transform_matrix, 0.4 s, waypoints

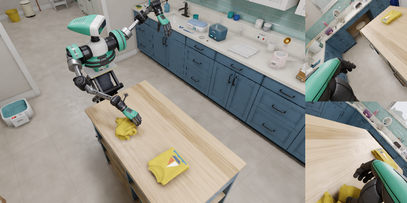R 741 -98 48, 13 6 -99, 88 45 15, 48, tips 15 15 124, 21 78 126, 4 79 125, -12 79 122, -28 81 109. L 419 425 451, 0 -1 -100, -100 0 0, 96, tips 15 12 123, 21 -106 124, 4 -106 125, -13 -107 122, -28 -104 102. Base. Camera 1639 -553 1200, -59 41 -69, 60 80 -5
right matrix: -0.457 0.879 0.135 0.741 0.889 0.453 0.065 -0.098 -0.004 0.149 -0.989 0.048; gripper: 0.048; thumb: 0.015 0.015 0.124; index: 0.021 0.078 0.126; middle: 0.004 0.079 0.125; ring: -0.012 0.079 0.122; little: -0.028 0.081 0.109
left matrix: -0.001 -1.000 -0.001 0.419 -1.000 0.001 -0.007 0.425 0.007 0.001 -1.000 0.451; gripper: 0.096; thumb: 0.015 0.012 0.123; index: 0.021 -0.106 0.124; middle: 0.004 -0.106 0.125; ring: -0.013 -0.107 0.122; little: -0.028 -0.104 0.102
base: 0.000 0.000 0.000

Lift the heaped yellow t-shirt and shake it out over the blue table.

right matrix: -0.457 0.879 0.136 0.742 0.889 0.452 0.064 -0.098 -0.005 0.151 -0.989 0.031
